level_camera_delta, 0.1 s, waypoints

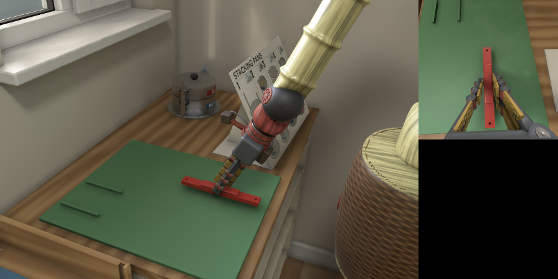R 45 574 761, -41 89 18, 41 0 91, 23. Base. Camera 626, 1 51 86, 100 -2 0

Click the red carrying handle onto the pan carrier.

R460450560500524500477 B500500500
